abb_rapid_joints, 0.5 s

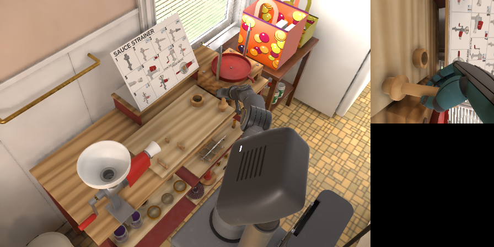R joints 67 59 15 68 -125 -26 39, 462 -494 113, 21 -56 -80, 94 35 0, 17, tips 13 25 104, 18 55 105, 3 54 105. Torso joints 553. Base. Camera -102 424 1220, 42 -47 -78, -74 -67 1
MoveAbsJ [67.2,58.8,14.6,68.0,-125.4,-26.3,38.9], vmax, fine, tool0;
g_MoveTo 16.5;
Set_thumb [12.5,25.0,103.9];
Set_index [17.6,54.8,105.4];
Set_middle [3.4,53.5,104.8];
Set_torso [553.5];
Set_base [0.0,0.0,0.0];

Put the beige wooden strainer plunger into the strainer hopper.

MoveAbsJ [66.5,49.1,12.9,73.3,-126.7,-31.8,41.5], vmax, fine, tool0;
g_MoveTo 1.3;
Set_thumb [13.5,35.0,101.9];
Set_index [17.2,48.2,103.8];
Set_middle [3.4,50.5,103.8];
